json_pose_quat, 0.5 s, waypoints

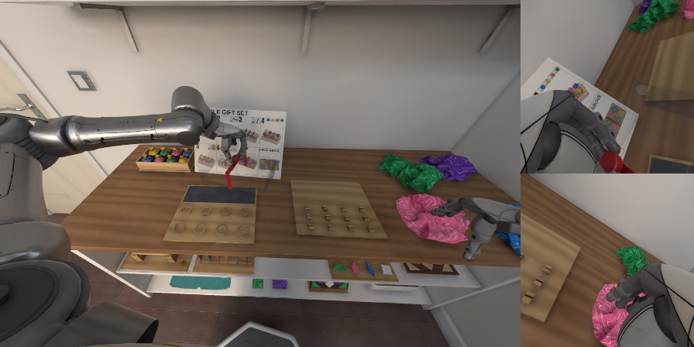R 477 -401 959, 0 0 -100, 100 0 0, 104, tips 9 -10 133, 25 112 135, 6 113 135, -11 113 131. L 598 225 997, 1 -1 -100, -82 57 -1, 17, tips 16 -33 134, 26 -66 135, 7 -67 135, -11 -47 60. Base. Head 14 42. Camera 136 20 1370, 72 18 -67, 24 -97 0
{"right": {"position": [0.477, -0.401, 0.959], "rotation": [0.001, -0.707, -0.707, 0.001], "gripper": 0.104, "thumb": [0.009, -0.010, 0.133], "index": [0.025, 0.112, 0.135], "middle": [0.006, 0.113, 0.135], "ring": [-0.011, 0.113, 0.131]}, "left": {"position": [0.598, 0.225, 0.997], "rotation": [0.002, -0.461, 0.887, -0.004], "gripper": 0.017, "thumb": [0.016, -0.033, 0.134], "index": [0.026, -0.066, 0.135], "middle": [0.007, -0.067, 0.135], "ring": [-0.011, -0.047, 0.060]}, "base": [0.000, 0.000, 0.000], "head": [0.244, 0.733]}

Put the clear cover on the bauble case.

{"right": {"position": [0.477, -0.400, 0.959], "rotation": [0.000, -0.707, -0.707, 0.002]}, "left": {"position": [0.569, 0.421, 1.009], "rotation": [0.000, -0.444, 0.896, -0.003], "gripper": 0.002, "thumb": [0.016, -0.054, 0.127], "index": [0.024, -0.055, 0.131], "middle": [0.006, -0.057, 0.131], "ring": [-0.011, -0.046, 0.061]}}
